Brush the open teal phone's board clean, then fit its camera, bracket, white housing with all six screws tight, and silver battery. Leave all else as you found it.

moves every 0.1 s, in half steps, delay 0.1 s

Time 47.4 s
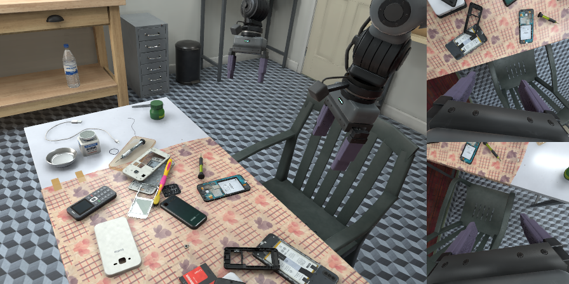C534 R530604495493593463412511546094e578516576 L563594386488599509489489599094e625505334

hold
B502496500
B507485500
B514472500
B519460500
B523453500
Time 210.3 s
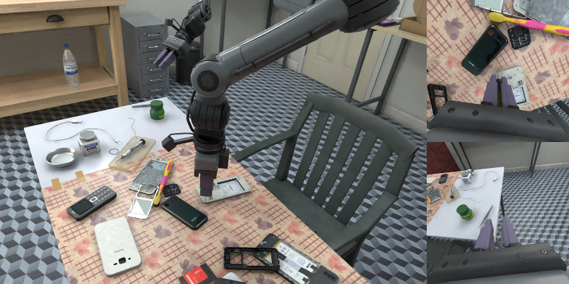C534 R454616544442558443430500571022e500535649 L502636397500600500533500594010e562521397

L500500500500616500500e500502500
L500500500500616500500e503510497
L499500499500608500500
L499500499500566500500
L500500500500524500500
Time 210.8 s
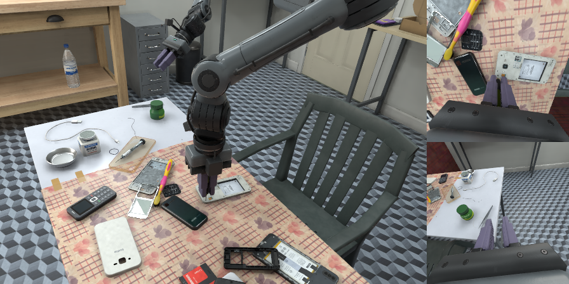C534 R454616544442558443430500571022e500535649 L502636397500600500596500528010e562521397

hold
hold
L500494500
L500488500500498500500
L499482499500494500500
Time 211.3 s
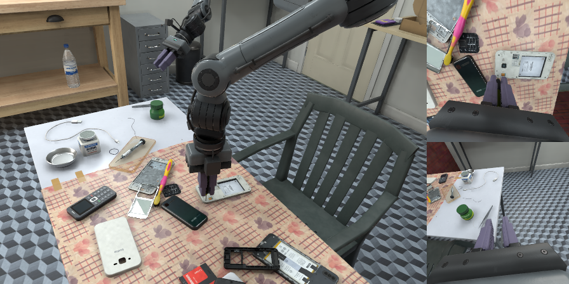C534 R454616544442558443430500571022e500535649 L503635397500600500597500526010e562521397

L499476499500486503500
L500480497501464507500
L503488492500440511500
L505496490501420516500
L503500492502406517500
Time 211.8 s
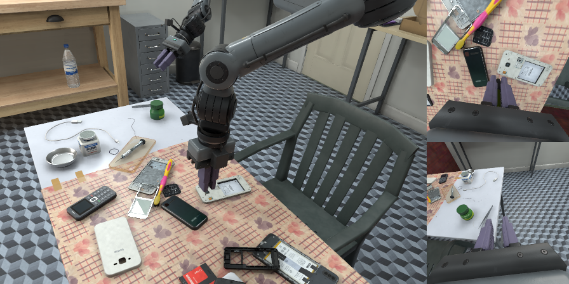C534 R454616544442558443430500571022e500535649 L503630395492600499576507565010e571521393

L502502490501400518500
L500502489502400520500
L500502492506404521500
L500502492509408522500e531516493
L502502490515408525500
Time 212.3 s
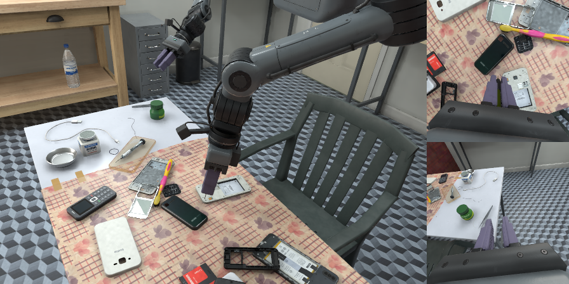C534 R454616544442558443430500571022e500535649 L503631393480597490500510599010e580526390

L500500489517404528500
L503502489519404529500
L502502490519404532500e533514497
L499502490522404532500
L499502490526406533500
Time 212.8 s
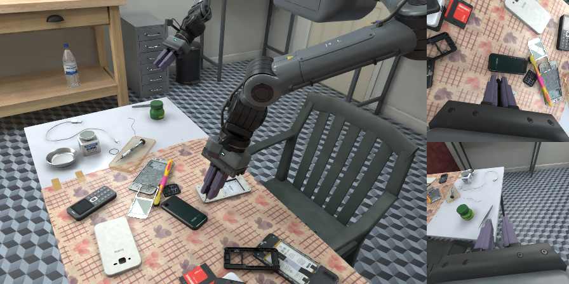C534 R454616544442558443430500571022e500535649 L503631390465592481417480552010e591531388

L500502489531410536500
L500502489534412539500
L500502489534416539500
L500502492533420538500
L499502490535420541500e521510502
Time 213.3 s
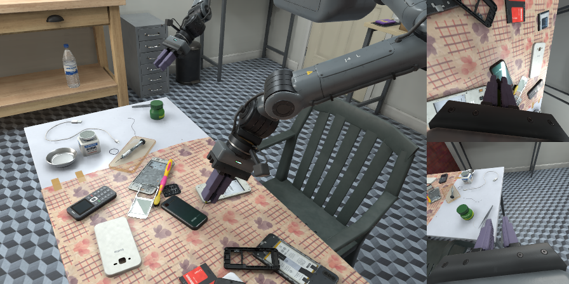C534 R454616544442558443430500571022e500535649 L503632387452584474423446467010e601536388

L499502490540418542500
L500502489544420544500
L502504487546422547500
L502502487546428547500
L500502489546432547500
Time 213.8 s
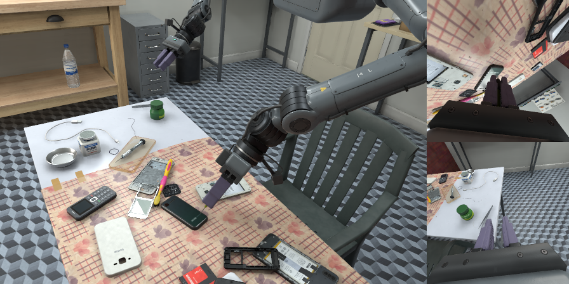C534 R454616544442558443430500571022e500535649 L503633383441574467496456410010e608539389

L499502490546434547500
L500502489545436545500
L500502492536450535500e503510503
L499502496522468523500
L499500499511484512500
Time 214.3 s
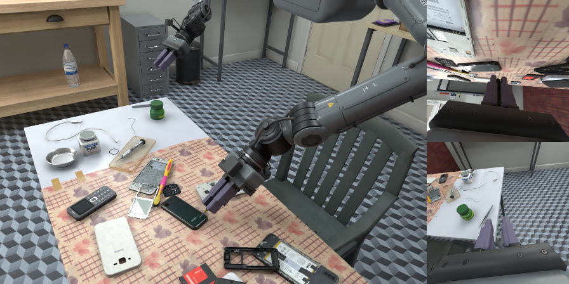C534 R454616544442558443430500571022e500535649 L503633381435565460551498414010e610543390

hold
L500500500
hold
L500500500501500499500
L507498507506500489500
L515496516514500476500
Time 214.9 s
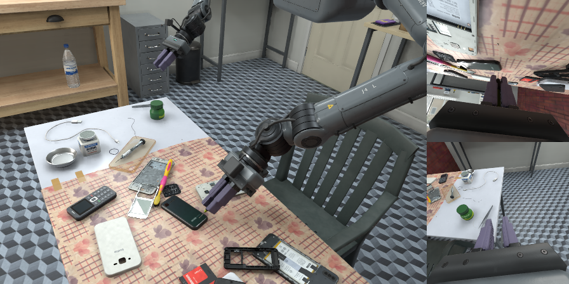C534 R454616544442558443430500571022e500535649 L504634381436566460553500415010e610542390

L520494522521500467500
L526494525527500458500e466470490
L533494527531500452500e442468491
L534496528535500443500
L534502528535498443500
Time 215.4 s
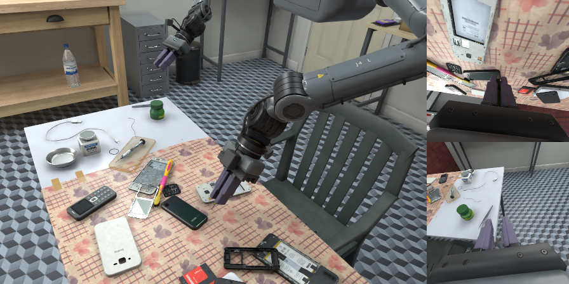C534 R454616544442558443430500571022e500535649 L510632388464591479553501415010e600536389

L523506522529498451500e412500508
L514510515523500463500e420500511
L508508509515500475500
L504506504509500486500
L503504500503500494500
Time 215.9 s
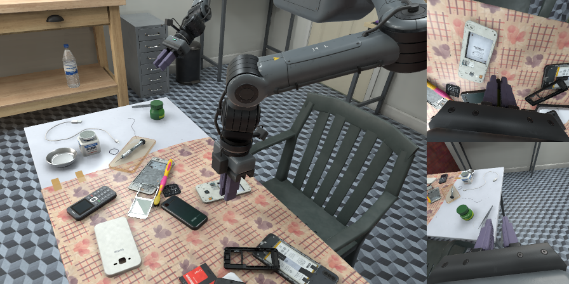C534 R453616544442557443430500571022e500535649 L515634392499600499554500416010e583537391

hold
L500500500
hold
L499502501
L500508500
L500512500
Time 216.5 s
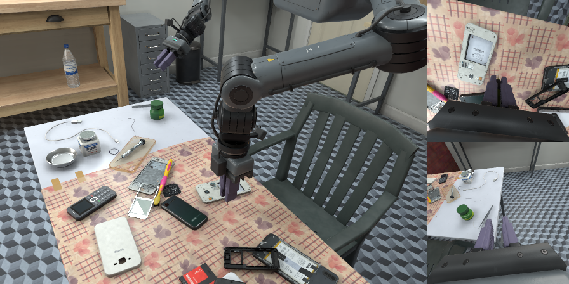C534 R454616544442558443430500571022e500535649 L515635392500600500553500415010e583537391

L500512500
L500510500
hold
L497500500
L496500498
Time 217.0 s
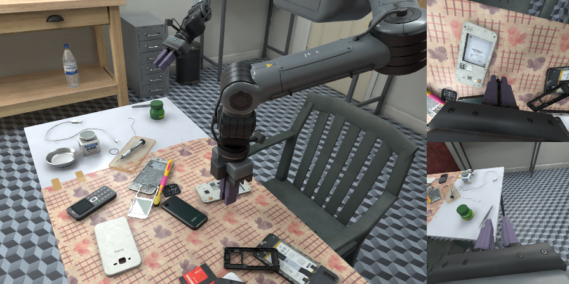C534 R454616544442558443430500571022e500535649 L515637392500600500553500416010e582538392

L496498498
L499494501
L500488500
L500480500
L494476500500492500500
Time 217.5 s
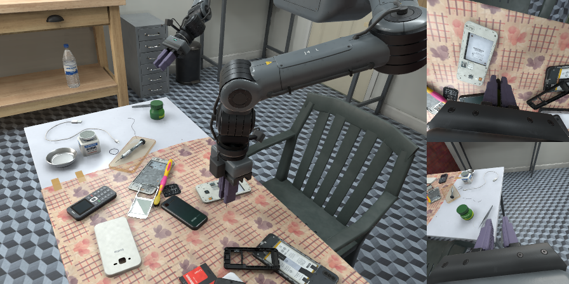C534 R454616544442558443430500571022e500535649 L515634392500600500553500415010e582537391

L486480502500478500500
L471488507501454499500
L450498511500424500500
L446506512499416499500
L456510511500432500500e457512518
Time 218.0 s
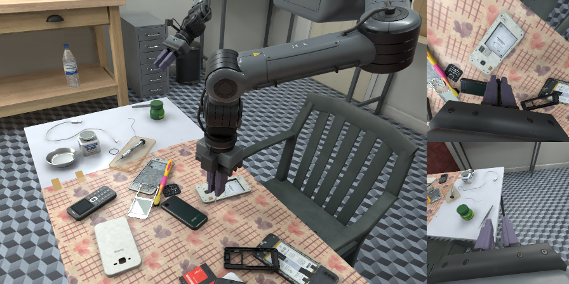C534 R454616544442558443430500571022e500535649 L505632394501600500588500453010e574540395

L473512506500456500500
L489510500500480500500
L499506499
L500502500
hold
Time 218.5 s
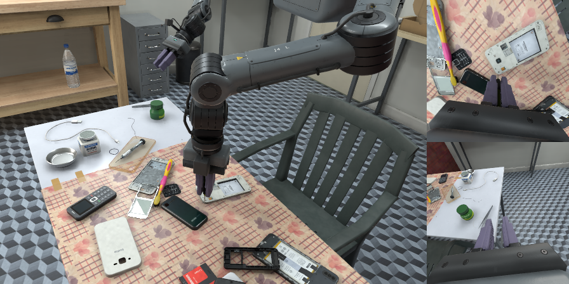C534 R454616544442558443430500571022e500535649 L502634395500600500596500472010e570541397

hold
hold
hold
hold
hold
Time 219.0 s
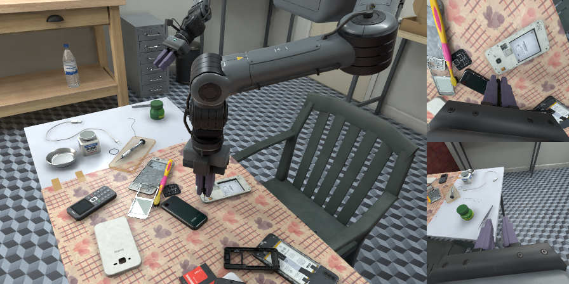C534 R454616544442558443430500571022e500535649 L502634395500600500596500472010e570541397

hold
hold
L500502500
L500504500499500501500
L503502506
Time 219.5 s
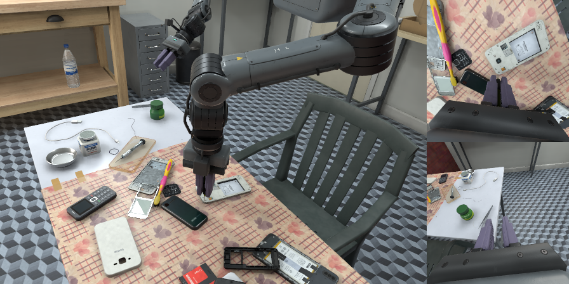C534 R454616544442558443430500571022e500535649 L501635395500600500596500472010e570541396

L507502513
L507502513
L504500507
hold
hold
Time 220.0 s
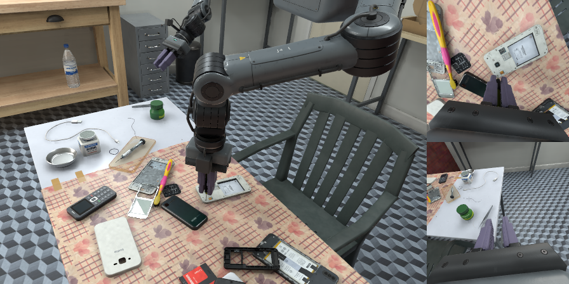C534 R454616544442558443430500571022e500535649 L503635397500600500596500472010e571542396

hold
hold
hold
hold
L499500499
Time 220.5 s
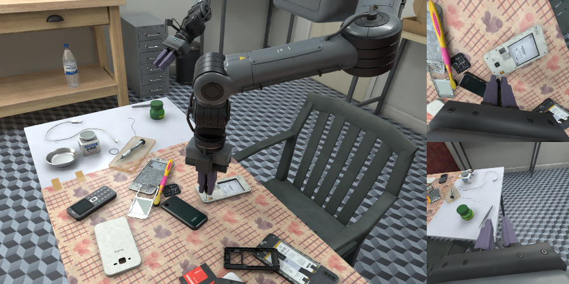C534 R454616544442558443430500571022e500535649 L503635397500600500596500472010e571542396

hold
L497500497
hold
L500502497
hold
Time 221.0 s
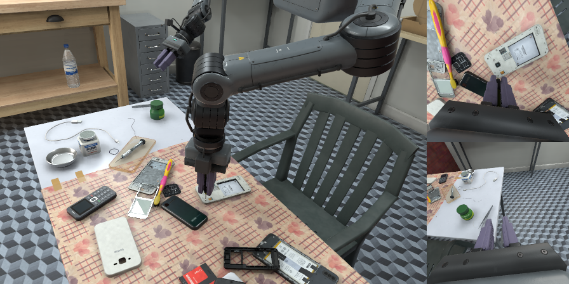C534 R454616544442558443430500571022e500535649 L502635397500600500596500472010e571542396

hold
L501500501
L500496500
L500492500
hold
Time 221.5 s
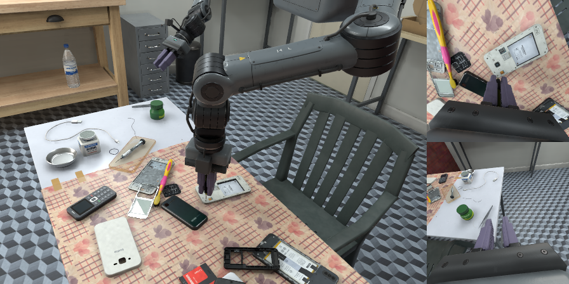C534 R454616544442558443430500571022e500535649 L502634397500600500596500472010e571541396

hold
L499502501
L499504501
L500504500
L501504499
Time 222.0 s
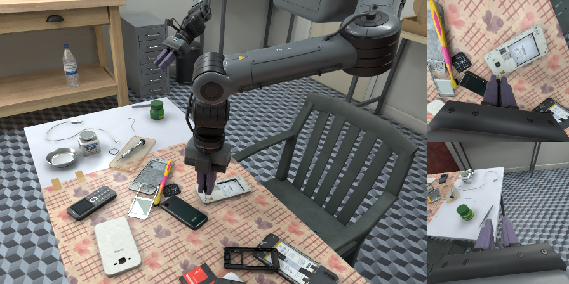C534 R454616544442558443430500571022e500535649 L502635397500600500596500472010e571542396

hold
hold
hold
L500496500
L500492500
L497486497497502503500
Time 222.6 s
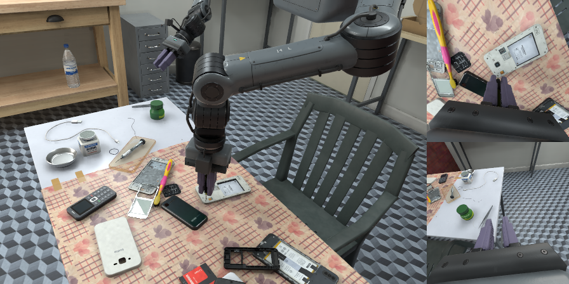C534 R454616544442558443430500571022e500535649 L502634397500600500596500472010e571541396

L492482491488508508500
L484486477474518519500
L479494465458526528500
L473500459448530535500
L470504457442534538500e554502488
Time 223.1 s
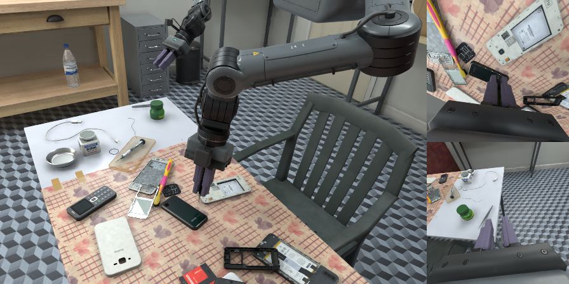C534 R454616544442558443430500571022e500535649 L497632389478594473588508453010e581540392

L470506459442530532500e543502490
L474506464447526528500
L480506470457520521500
L488506476468514516500
L493502484481508509500
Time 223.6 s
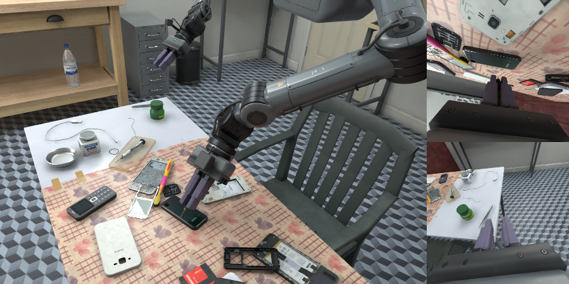C534 R454616544442558443430500571022e500535649 L491633381451569446575502434010e587542391

hold
hold
hold
L507500510509500492500
L515498522519500482500
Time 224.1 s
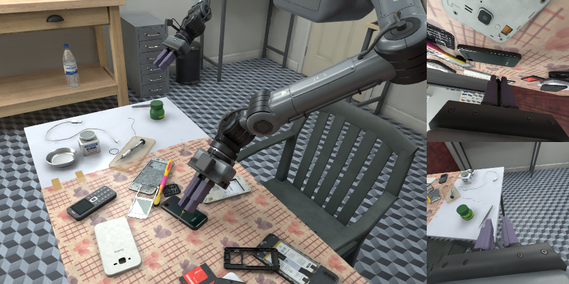C534 R454616544442558443430500571022e500535649 L491633381449567446573500432010e588542391

L520494530529500473500
L525492542538500465500e476484501
L529494546544500459500e457480504
L531496545547498456500
L530498541544498456500
